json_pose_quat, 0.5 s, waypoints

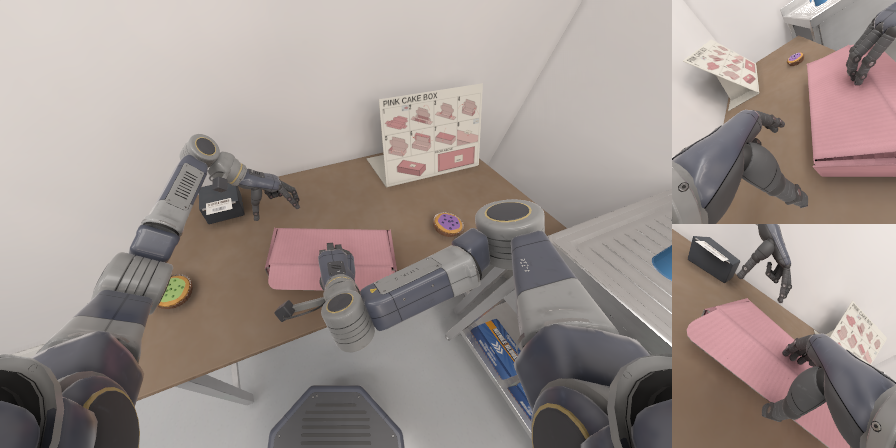R 404 19 82, 29 4 -96, 95 12 29, 81, tips 17 1 125, 21 97 125, 4 97 125, -13 98 122, -28 98 106. L 594 171 110, -14 -15 -98, -36 93 -9, 96, tips 15 12 123, 24 -106 124, 6 -106 125, -10 -40 67, -22 -39 60. Base. Head 0 50. Camera 111 1 630, 64 0 -77, 0 -100 0
{"right": {"position": [0.404, 0.019, 0.082], "rotation": [0.097, 0.652, 0.744, 0.110], "gripper": 0.081, "thumb": [0.017, 0.001, 0.125], "index": [0.021, 0.097, 0.125], "middle": [0.004, 0.097, 0.125], "ring": [-0.013, 0.098, 0.122], "little": [-0.028, 0.098, 0.106]}, "left": {"position": [0.594, 0.171, 0.110], "rotation": [0.081, 0.181, -0.978, 0.061], "gripper": 0.096, "thumb": [0.015, 0.012, 0.123], "index": [0.024, -0.106, 0.124], "middle": [0.006, -0.106, 0.125], "ring": [-0.010, -0.040, 0.067], "little": [-0.022, -0.039, 0.060]}, "base": [0.000, 0.000, 0.000], "head": [-0.001, 0.874]}

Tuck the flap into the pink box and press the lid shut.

{"right": {"position": [0.405, 0.018, 0.081], "gripper": 0.085, "thumb": [0.015, -0.003, 0.124], "index": [0.021, 0.096, 0.126], "middle": [0.004, 0.096, 0.125]}, "left": {"position": [0.604, 0.084, 0.089], "rotation": [0.084, 0.018, -0.995, 0.046], "little": [-0.021, -0.039, 0.060]}, "head": [0.001, 0.874]}
